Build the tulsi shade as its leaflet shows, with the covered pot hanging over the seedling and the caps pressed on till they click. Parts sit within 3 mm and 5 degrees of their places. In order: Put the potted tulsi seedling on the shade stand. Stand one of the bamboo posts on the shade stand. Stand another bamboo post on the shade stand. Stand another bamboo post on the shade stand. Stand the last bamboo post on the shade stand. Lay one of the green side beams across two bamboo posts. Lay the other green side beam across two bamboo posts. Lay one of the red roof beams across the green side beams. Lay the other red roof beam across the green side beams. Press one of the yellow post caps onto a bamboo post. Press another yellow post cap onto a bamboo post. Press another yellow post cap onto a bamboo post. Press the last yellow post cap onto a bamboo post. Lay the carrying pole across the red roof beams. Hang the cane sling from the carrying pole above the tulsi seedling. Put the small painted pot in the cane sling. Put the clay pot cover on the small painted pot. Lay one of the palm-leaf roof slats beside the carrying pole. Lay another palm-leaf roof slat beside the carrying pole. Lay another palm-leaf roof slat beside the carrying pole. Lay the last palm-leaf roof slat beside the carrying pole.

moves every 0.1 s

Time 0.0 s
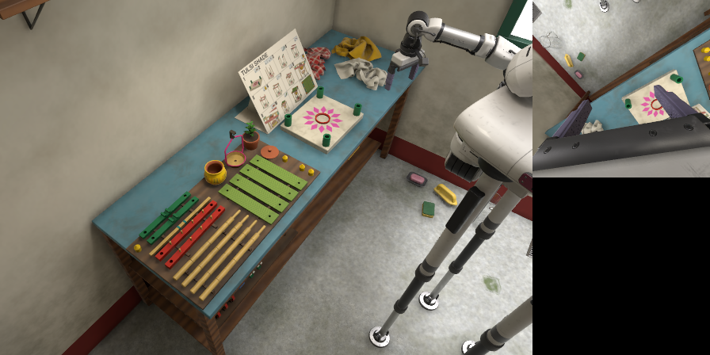C550 R624724553500600500415500447110e705686516

hold
R500498500
R500492500e500492500
R500484500e500484500
R500477500e500478500
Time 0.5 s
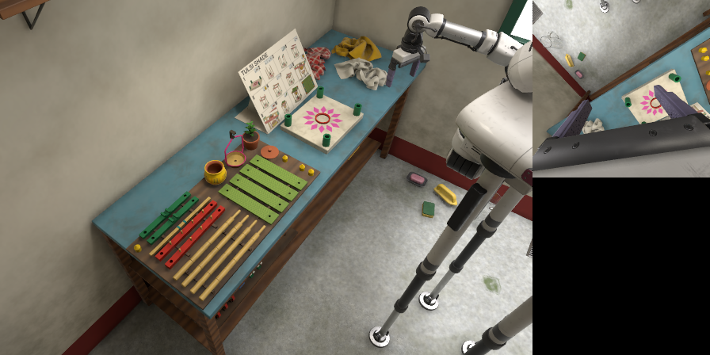C550 R624721553500600500415500447110e705682516

R500473500e499476500
R500473500e499476500
R500477500e500478500
R500479500e500478500
R500479500e500478500
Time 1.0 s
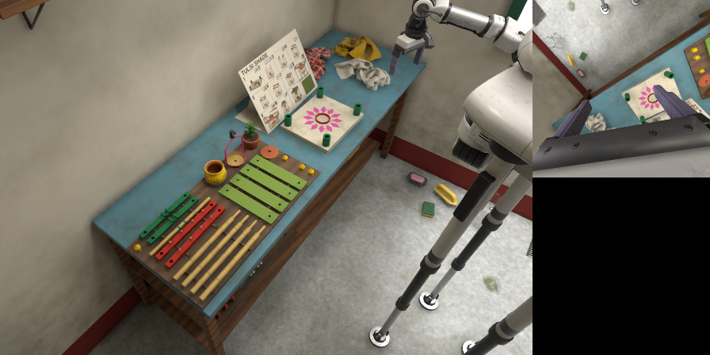C550 R624707553500600500415500447110e705670516

R500478500e500478500
R500478500e500478500
R500480500e500479500
R500486500e501482500
R500494500e501490501
